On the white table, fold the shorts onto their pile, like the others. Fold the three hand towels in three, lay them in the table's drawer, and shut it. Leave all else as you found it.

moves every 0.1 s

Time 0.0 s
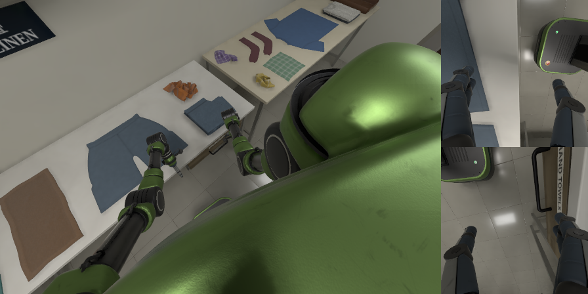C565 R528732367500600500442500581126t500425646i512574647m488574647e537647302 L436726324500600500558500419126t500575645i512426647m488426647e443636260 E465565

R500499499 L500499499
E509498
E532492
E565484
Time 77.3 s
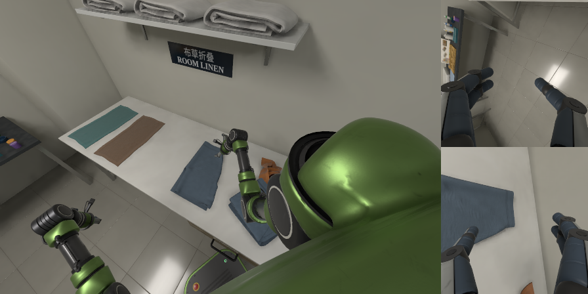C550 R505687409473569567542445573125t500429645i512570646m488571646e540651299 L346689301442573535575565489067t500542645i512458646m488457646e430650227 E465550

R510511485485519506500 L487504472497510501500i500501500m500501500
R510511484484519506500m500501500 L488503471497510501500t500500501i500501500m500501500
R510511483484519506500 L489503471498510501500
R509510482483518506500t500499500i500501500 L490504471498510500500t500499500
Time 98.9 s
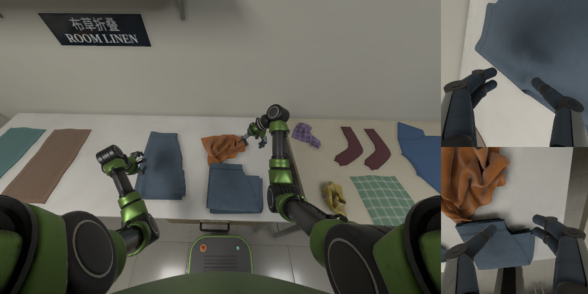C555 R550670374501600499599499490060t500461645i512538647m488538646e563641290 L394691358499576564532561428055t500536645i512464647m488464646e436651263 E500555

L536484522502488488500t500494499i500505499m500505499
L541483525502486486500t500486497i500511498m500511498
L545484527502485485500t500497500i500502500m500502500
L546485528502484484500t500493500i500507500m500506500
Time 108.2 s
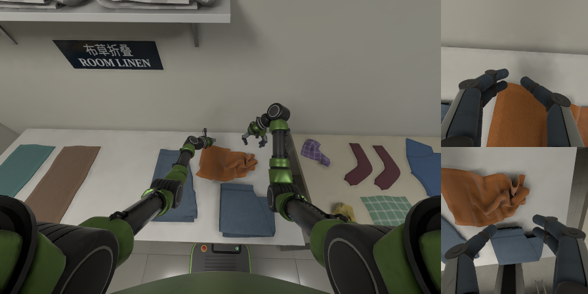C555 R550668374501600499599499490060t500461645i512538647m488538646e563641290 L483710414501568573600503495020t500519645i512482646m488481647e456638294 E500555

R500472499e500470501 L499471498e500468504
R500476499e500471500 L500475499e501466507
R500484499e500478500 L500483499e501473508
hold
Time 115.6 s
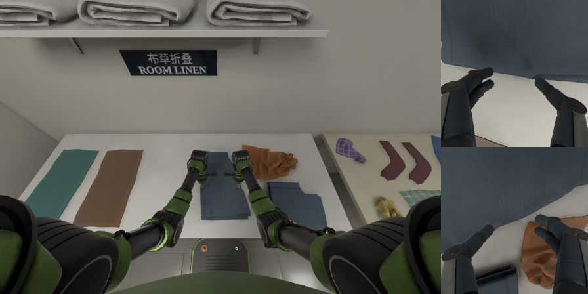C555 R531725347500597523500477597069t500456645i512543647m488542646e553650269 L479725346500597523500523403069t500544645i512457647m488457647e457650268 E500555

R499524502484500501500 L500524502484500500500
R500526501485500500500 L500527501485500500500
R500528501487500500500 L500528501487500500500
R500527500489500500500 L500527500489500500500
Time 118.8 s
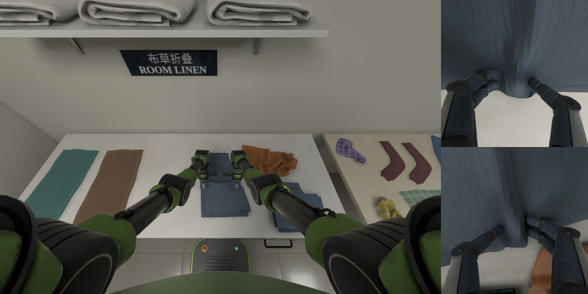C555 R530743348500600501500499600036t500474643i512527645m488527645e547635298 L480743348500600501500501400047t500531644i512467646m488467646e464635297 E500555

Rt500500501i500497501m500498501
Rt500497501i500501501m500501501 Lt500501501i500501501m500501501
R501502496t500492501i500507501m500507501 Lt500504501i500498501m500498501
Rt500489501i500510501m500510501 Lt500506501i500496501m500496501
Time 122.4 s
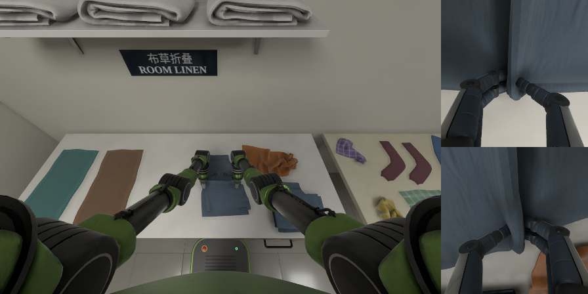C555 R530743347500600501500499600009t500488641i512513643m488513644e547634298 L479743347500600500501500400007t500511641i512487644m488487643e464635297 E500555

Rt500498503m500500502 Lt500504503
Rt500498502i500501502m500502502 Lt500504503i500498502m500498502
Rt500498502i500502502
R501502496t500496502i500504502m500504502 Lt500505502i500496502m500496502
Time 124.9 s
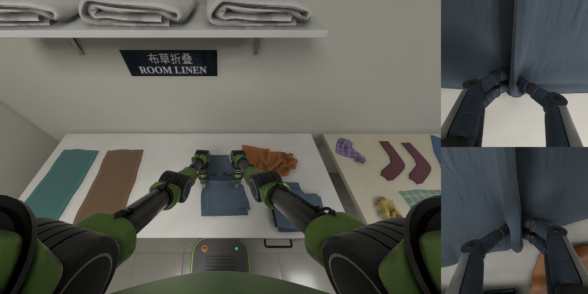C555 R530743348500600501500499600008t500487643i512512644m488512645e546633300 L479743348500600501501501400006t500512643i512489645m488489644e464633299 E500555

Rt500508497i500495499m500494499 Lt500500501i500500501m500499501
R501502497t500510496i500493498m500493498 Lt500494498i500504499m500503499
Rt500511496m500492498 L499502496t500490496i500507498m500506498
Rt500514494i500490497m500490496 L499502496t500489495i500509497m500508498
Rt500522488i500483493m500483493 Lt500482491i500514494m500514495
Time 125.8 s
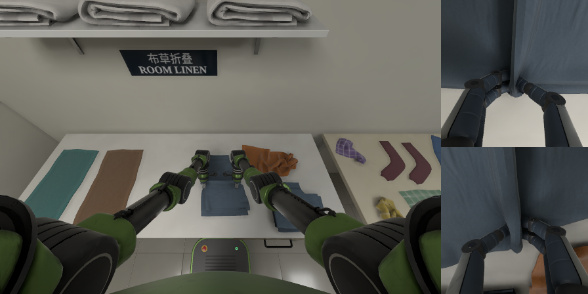C555 R530743348500600501500499600005t500489643i512510644m488511644e547634299 L479743347500600500501500400000t500508642i512491644m488491644e464634298 E500555

L499503497
hold
L499502497
hold
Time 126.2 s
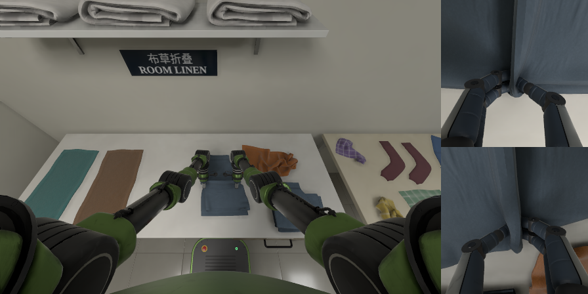C555 R530743348500600501500499600005t500489643i512510644m488511644e547634299 L479743348500600500501500400000t500508642i512491644m488491644e464633299 E500555

R501502497
hold
hold
hold
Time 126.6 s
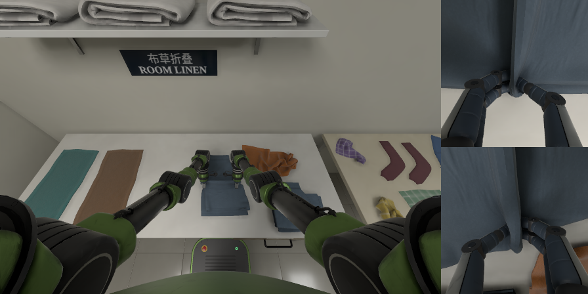C555 R530743348500600501500499600005t500489643i512510644m488511644e547633300 L479743348500600500501500400000t500508642i512491644m488491644e464634299 E500555

R501499497 L499499497
R501495497501500500500 L499495497501500500500
R501488496502500500500 L499488497503500500500
R500481496504500500500 L500481497505500500500
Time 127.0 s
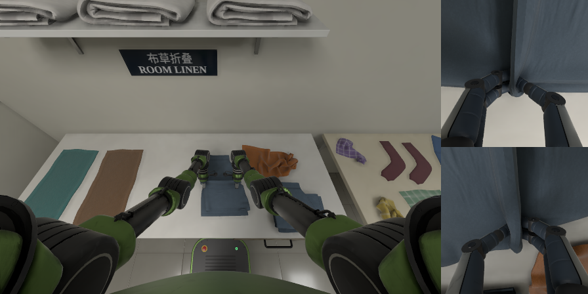C555 R531742347500600502500498600005t500489643i512510644m488511644e548637294 L479742347500600502501502400000t500508642i512492644m488492644e463637294 E500555

R500473496507499500500 L500474496507500500500
R500470496509499500500 L500470496509500500500
R500469496512500500500 L500469496512500500500
R500470497514500500500 L500470497514500500500
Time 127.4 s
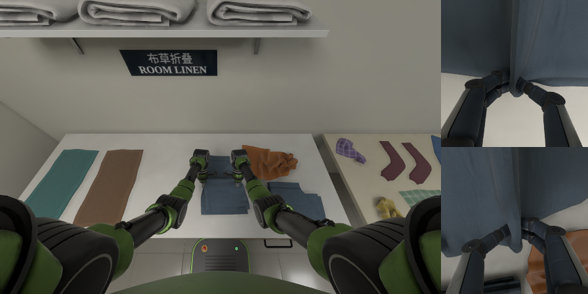C555 R530733347499599512499488599005t500489643i512510644m488511644e551645281 L479733347500599512501512401000t500508642i512492644m488492644e460645280 E500555

R500470498516500500500 L500471497516500500500
R501471498516500500500t500523487 L499471497516500500500
R501471497516500500500 L499471497516500500500
R501472497516500500500 L499472497516500500500
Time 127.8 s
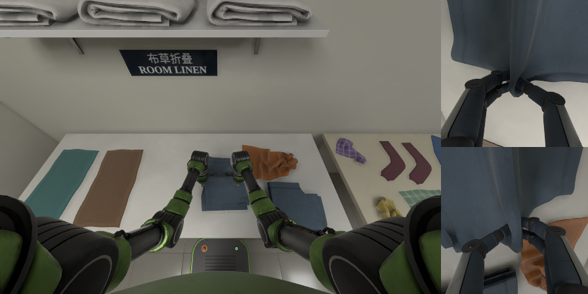C555 R531724347499596528499472596005t500489642i512511644m488511645e554650267 L479724347500596528501528404000t500507642i512492644m488492644e457651266 E500555

R500473497515500500500m500481491 L500474497515500500500
R500476497514500500500 L500476497514500500500
R500481498511500500500i500481491 L500481498511500500500
R500485499509500500500 L500485499509500500500
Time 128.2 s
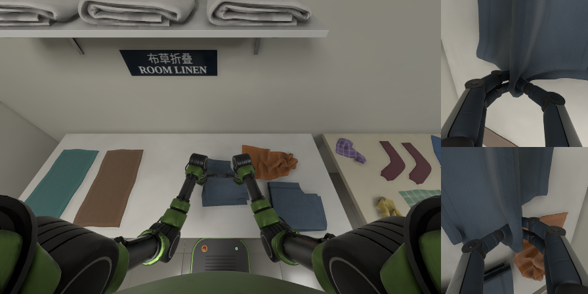C555 R531717347499591542499458591005t500490642i512511645m488511645e556653258 L479717347500591542501542409000t500507642i512492644m488492644e455653257 E500555

hold
L500495499
hold
hold
hold
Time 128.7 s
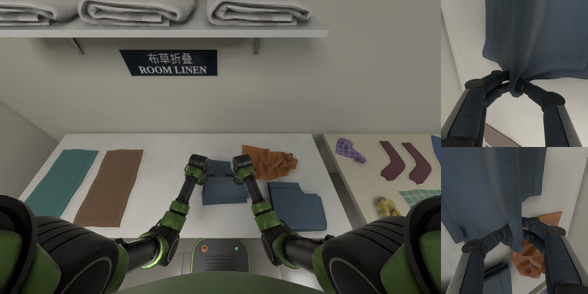C555 R531715347499590545499455590005t500490642i512511645m488511645e557653255 L479715347500589545501545411000t500507642i512492644m488492644e454653255 E500555

hold
R500494498502500500500 L500495498502500500500
R500489498504500500500 L500489498504500500500
R500480499508500500500 L500481499507500500500
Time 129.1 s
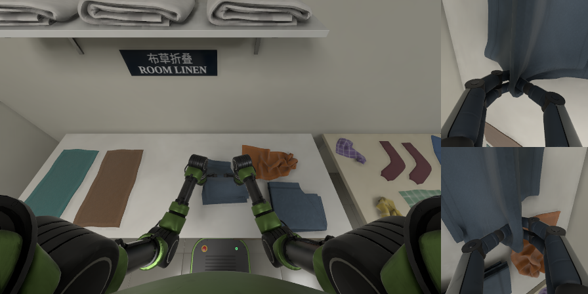C555 R531714347499589547499453589005t500490642i512511645m488511645e557653254 L479713347500588547501547412000t500507642i512492644m488492644e454653254 E500555

R500473500510501500500 L500473499510500500500
R500466500513501500500 L500466500513500500500
R499460501515501500500 L500460501515500500500
R500457502516500500500 L500458503516500500500
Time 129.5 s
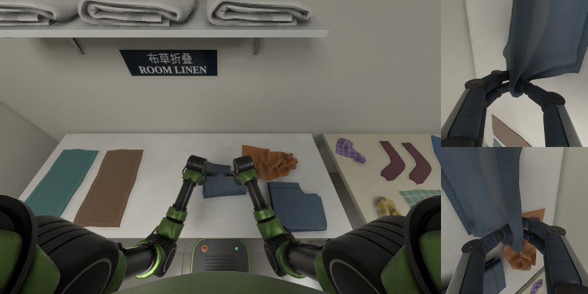C555 R530703348500581558500442581004t500490642i512511645m488511645e558654249 L479703347500581558501558419000t500507641i512492644m488491644e453654248 E500555

R500456504515500500500 L500456504515500500500
R500456506514500500500 L500456506514500500500
R500456509512500500500 L500456508512500500500
R500456510511500500500 L500456510511500500500
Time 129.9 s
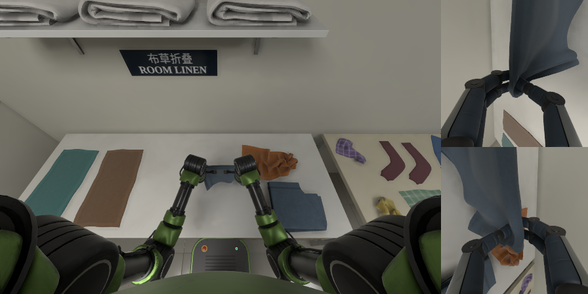C555 R530689350500572569500431572004t500490642i512511645m488512645e560654245 L479690350500572569501569428000t500507641i512492644m488491644e451654244 E500555

R500457512511500500500 L500457513511500501500
R500458515511500500500 L500458516511500501500
R500460518510500500500 L500460518510500500500
R500462523509500500500 L500462522509500500500
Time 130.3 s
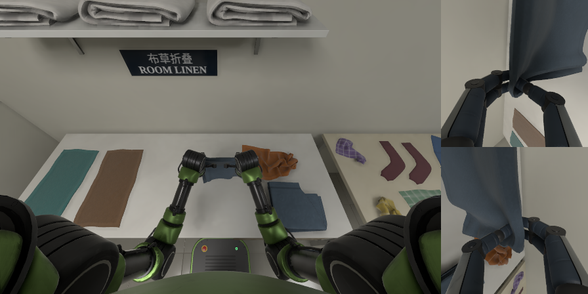C555 R530677356500564577500423564004t500490642i512511645m488512645e559654247 L479677355500564577500577436000t500507641i512492644m488491644e452654246 E500555

R500465527508500500500 L500465526508500500500
R500470529507500500500 L500470529507500500500
R500475528506500500500 L500475528506500500500
R500481523 L500481523
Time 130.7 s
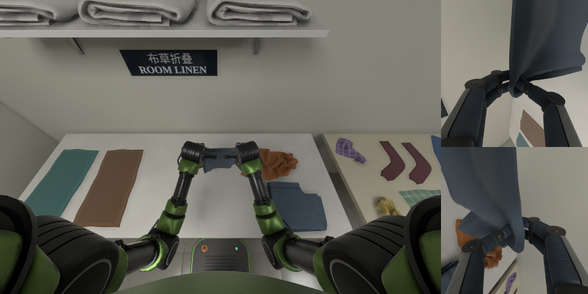C555 R530667365499559581500419559004t500490642i512511645m488512645e557654253 L480668364500559581500581441000t500507641i512492644m488491644e454654253 E500555

R500486517503501500500 L500486517503500500500
R500491509 L500491509
L500495504
R500497500501500500500
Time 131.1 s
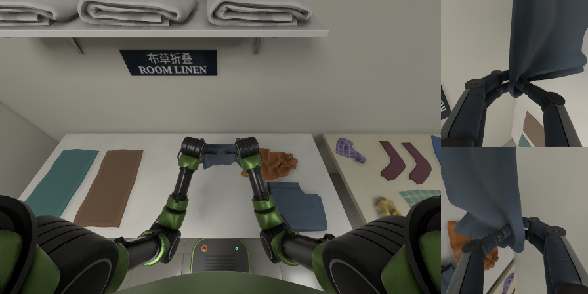C555 R530665368500557582500418557004t500490642i512511645m488512645e556653257 L480665368500558582500582442000t500507641i512492644m488491644e455653257 E500555

L500499499501500500500
hold
hold
hold
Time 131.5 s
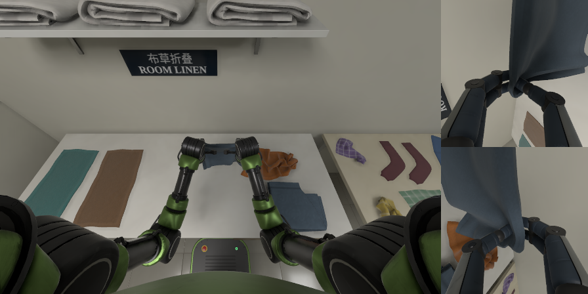C555 R530665368500557582500418557004t500490642i512511645m488512645e556653257 L480665368500557582500582443000t500507641i512492644m488491644e455653257 E500555

hold
hold
hold
B500499500
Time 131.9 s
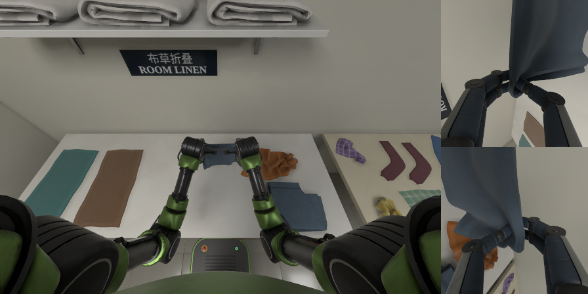C555 R530665368500557582500418557004t500490642i512511645m488512645e556653257 L480665368500557582500582443000t500507641i512492644m488491644e455653256 E500555

B499494500
B496486500
B494476500
B492468500
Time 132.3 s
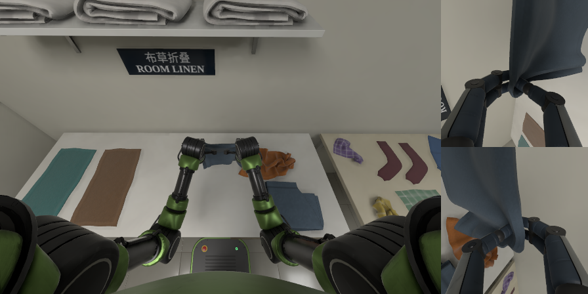C555 R531665368500557582500418557004t500490642i512511645m488512645e556653257 L481665368500557582501582443000t500507641i512492644m488491644e456653256 E500555

R506499497 B491460500
B489453501
B487447501
B486442501
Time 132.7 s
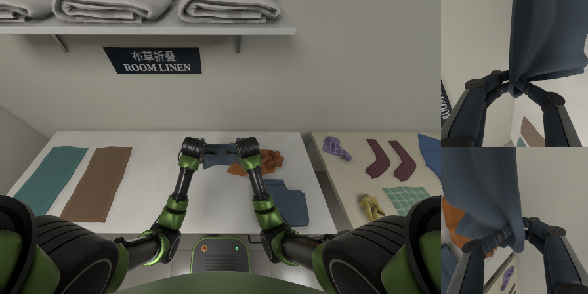C555 R530665368500557582500418557004t500490642i512511645m488512645e553653258 L480665368500557582500582443000t500507641i512492644m488491644e453653257 E500555

B485438500
B484435500
B483432500
B483430501
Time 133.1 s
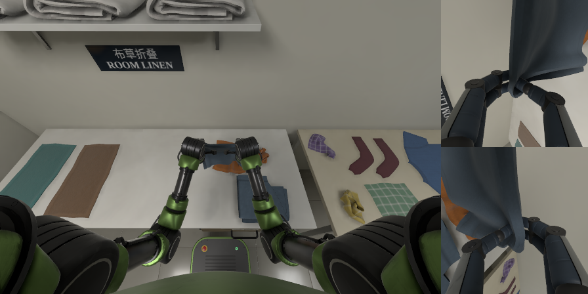C555 R530665368500557582500418557004t500490642i512511645m488512645e552653258 L480665368500557582500582443000t500507641i512492644m488491644e452653257 E500555

B484430501
B484432501
B484434500
B484437501
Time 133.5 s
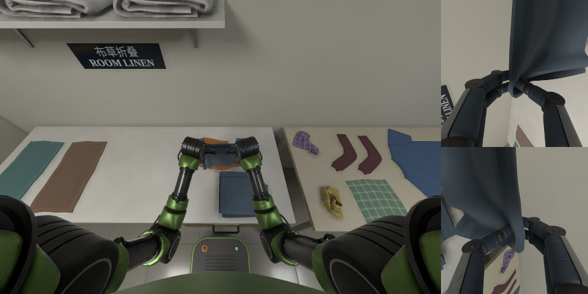C555 R530665368500557582500418557004t500490642i512511645m488512645e552653258 L479665368499557582500582443000t500507641i512492644m488491644e451653257 E500555

B486441501
B487447501
B489453500
B490459500
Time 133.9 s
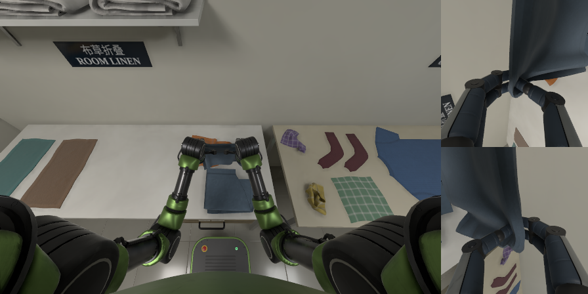C555 R530665368500557582500418557004t500490642i512511645m488512645e552653258 L479665368499557582500582443000t500507641i512492644m488491644e452653257 E500555

B492467500
B494475500
B496484500
B498492500
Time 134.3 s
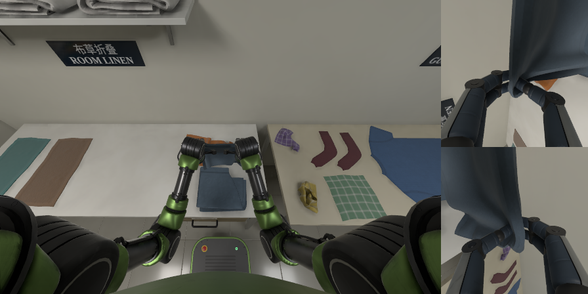C555 R529665368500557582500418557004t500490642i512511645m488512645e554653258 L479665368499557582500582443000t500507641i512492644m488491644e453653257 E500555

hold
L497499499
hold
hold
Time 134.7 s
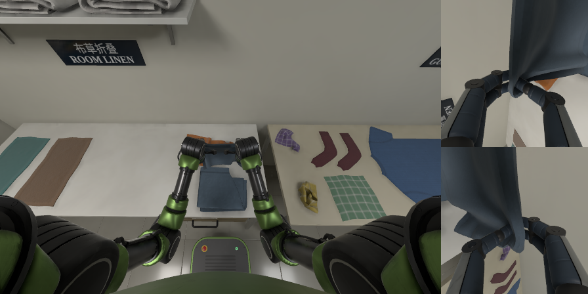C555 R531665368500557582500418557004t500490642i512511645m488512645e556653257 L480665368500557582500582443000t500507641i512492644m488491644e456653256 E500555

hold
hold
hold
hold
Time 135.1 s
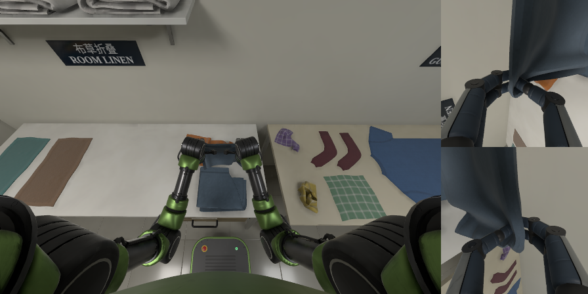C555 R530665368500557582500418557004t500490642i512511645m488512645e555653257 L479665368500557582500582443000t500507641i512492644m488491644e455653257 E500555

hold
hold
hold
hold
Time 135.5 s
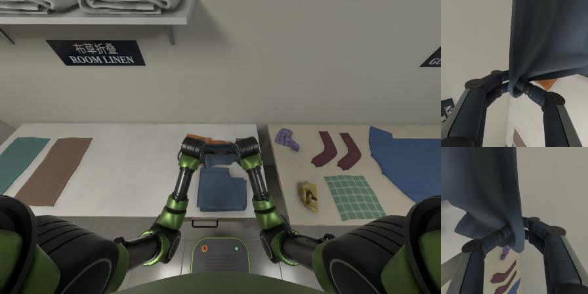C555 R530665368500557582500418557004t500490642i512511645m488512645e556653257 L480665368500557582500582443000t500507641i512492644m488491644e456653257 E500555

hold
hold
hold
hold
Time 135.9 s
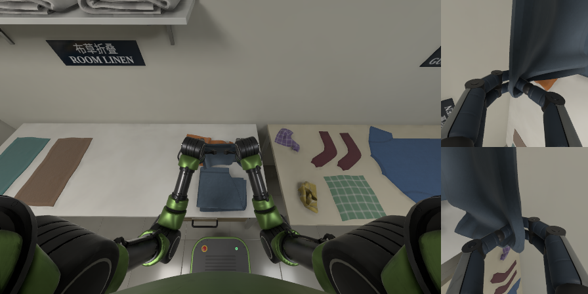C555 R530665368500557582500418557004t500490642i512511645m488512645e556653257 L480665368500557582500582443000t500507641i512492644m488491644e455653257 E500555

hold
hold
hold
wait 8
R500502501 L500502501
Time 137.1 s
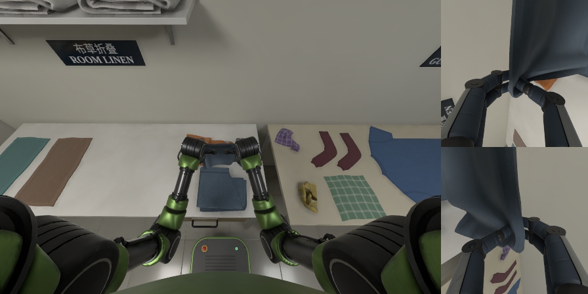C555 R530665368500557582500418557004t500490642i512511645m488512645e556653257 L480665368500557582500582443000t500507641i512492644m488491644e455653257 E500555

R500505504 L500505504500500500500
R500510508499500500500 L499510508499500500500
R499515511 L499515511
R499521512498500500500 L499521512499500500500
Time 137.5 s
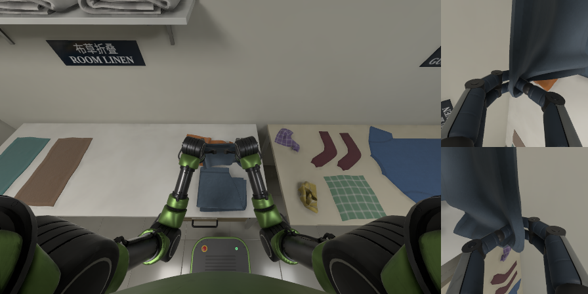C555 R530667371500558582500418558004t500490642i512511645m488512645e555653259 L479668370500558582500582442000t500507641i512492644m488491644e456653258 E500555

R499526511498500500500 L499525512498500500500
R499529508498500500500 L499529508
R499531503498500500500 L499530504498500500500
R499530496 L499530496
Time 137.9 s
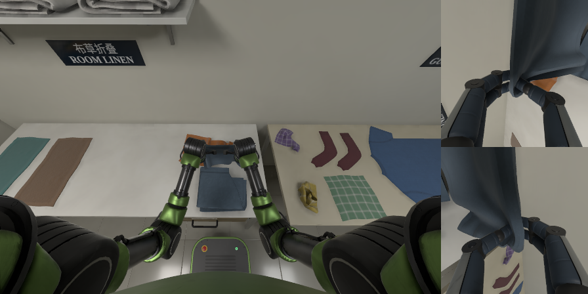C555 R530676374500560580500420560004t500490642i512511645m488512645e555652260 L479676373500559580500580441000t500507641i512492644m488491644e456652259 E500555

R500529488 L499529488
R500527481 L500527481
R500525477 L500525477
R500523475 L500523475
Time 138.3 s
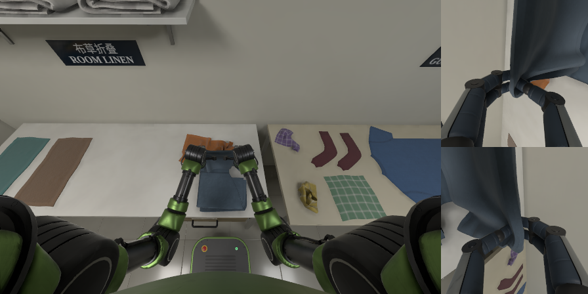C555 R530685370500560580500420560004t500490642i512511645m488512645e557653255 L479685369500560580500580440000t500507641i512492644m488491644e454653254 E500555

R500522474501500500500 L500522474501500500500
R501521473 L500521473
R500520472502500500500 L500520471502500500500
R500518470 L500519470
